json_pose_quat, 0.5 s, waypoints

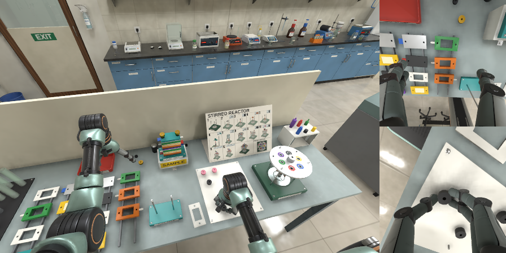R 378 -240 18, 0 0 -100, 82 58 0, 18, tips 0 -17 145, 12 19 146, -12 18 147. L 603 218 202, 0 0 -100, 0 -100 0, 126, tips 0 75 145, 12 -74 147, -12 -74 147. Base. Head -12 42. Camera 135 -18 795, 72 -16 -67, -21 -98 0
{"right": {"position": [0.378, -0.240, 0.018], "rotation": [0.001, -0.461, -0.888, -0.002], "gripper": 0.018, "thumb": [0.000, -0.017, 0.145], "index": [0.012, 0.019, 0.146], "middle": [-0.012, 0.018, 0.147]}, "left": {"position": [0.603, 0.218, 0.202], "rotation": [0.001, 1.000, 0.000, 0.002], "gripper": 0.126, "thumb": [0.000, 0.075, 0.145], "index": [0.012, -0.074, 0.147], "middle": [-0.012, -0.074, 0.147]}, "base": [0.000, 0.000, 0.000], "head": [-0.216, 0.737]}

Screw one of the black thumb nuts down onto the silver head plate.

{"right": {"position": [0.389, -0.293, 0.081], "rotation": [-0.001, -0.248, -0.969, -0.002], "gripper": 0.003, "thumb": [0.000, -0.009, 0.143], "index": [0.012, 0.011, 0.144], "middle": [-0.012, 0.011, 0.145]}, "left": {"position": [0.603, 0.218, 0.203]}}
